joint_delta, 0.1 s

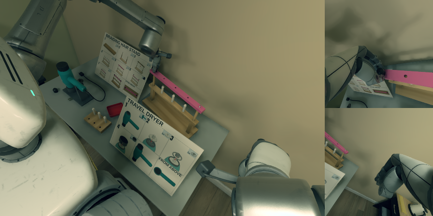R joints 149 127 -104 140 -91 84 -140, 366 -361 480, 23 -9 -97, 97 2 23, 0, tips 23 48 87, 19 51 134, 6 47 80, -10 43 71. L joints 116 52 -120 96 -101 61 -80, 663 194 285, 0 1 -100, -87 -50 0, 18, tips 15 -31 134, 26 -65 135, 7 -66 135, -11 -46 60. Torso joints 732. Base. Camera 102 -264 861, 52 34 -78, 66 -75 11

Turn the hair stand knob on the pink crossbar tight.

R500499500499500500500500t500500500i500500500m500500500r500500500 L476578516527483341245485t501483495i498509497m499509496
